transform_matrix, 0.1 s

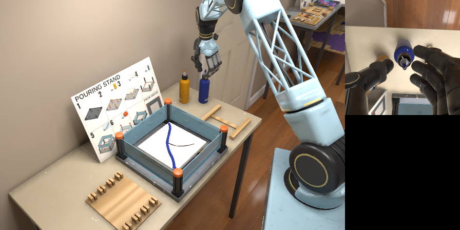R 540 -605 187, -2 -9 -100, -94 34 -1, 32, tips 0 -29 176, 30 27 178, 0 27 178, -30 27 178. Base. Camera 251 622 897, 27 -73 -62, -94 -35 0
matrix: -0.342 -0.940 -0.020 0.540 -0.936 0.342 -0.087 -0.605 0.089 -0.011 -0.996 0.187; gripper: 0.032; thumb: 0.000 -0.029 0.176; index: 0.030 0.027 0.178; middle: 0.000 0.027 0.178; ring: -0.030 0.027 0.178
base: 0.000 0.000 0.000

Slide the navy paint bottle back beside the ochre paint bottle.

matrix: -0.221 -0.975 -0.037 0.540 -0.955 0.224 -0.196 -0.604 0.199 -0.008 -0.980 0.188; gripper: 0.042; thumb: 0.000 -0.033 0.176; index: 0.030 0.031 0.178; middle: 0.000 0.032 0.178; ring: -0.030 0.031 0.178
